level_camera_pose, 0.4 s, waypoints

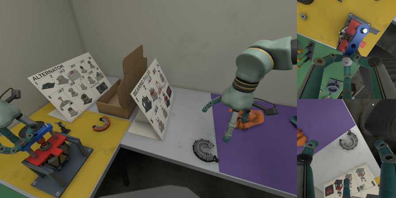R 286 362 328, 0 100 0, -99 0 -15, 142, tips 0 -82 147, 71 41 147, -71 41 147. L -389 342 226, 0 100 0, 80 0 60, 21, tips 0 18 146, 15 -11 145, -18 -8 146. Base. Camera 1390, 0 62 79, 100 0 0
R572591332500600500401500485142t500500500i500500500m500500500 L403585307500600500580500560021t500500500i500500500m500500500 B500500500

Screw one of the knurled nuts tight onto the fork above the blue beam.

R571591332 L402585307500600500586500552006t499485493i488515491m521504490
